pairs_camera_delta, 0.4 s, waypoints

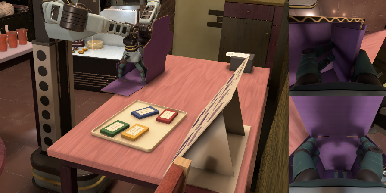R -53 -99 1660, 5 84 55, -91 -19 38, 107, tips 18 -61 131, 19 62 131, -19 60 133, -19 -60 133. L 25 -167 1841, 16 67 73, 39 -72 58, 3, tips 19 6 129, 19 -13 125, -19 -13 125, -19 6 129. Base. Camera 1366, 3 -92 -39

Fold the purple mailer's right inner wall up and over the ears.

R: position x=-3 y=+4 z=-7 rotation rx=+0.7 ry=+0.0 rz=-0.1 grip=-35 thumb thumb_x=+0 thumb_y=+19 thumb_z=+0 index index_x=+0 index_y=-19 index_z=+0 middle middle_x=+0 middle_y=-15 middle_z=-1 ring ring_x=+0 ring_y=+15 ring_z=-1 | L: position x=+0 y=+6 z=+2 rotation rx=+1.6 ry=+0.4 rz=-0.5 grip=-3 thumb thumb_x=+0 thumb_y=-22 thumb_z=-14 index index_x=+0 index_y=+19 index_z=-8 middle middle_x=+0 middle_y=+19 middle_z=-8 ring ring_x=+0 ring_y=-33 ring_z=-25 | base forward=+0 left=+0 turn_left=+0.0
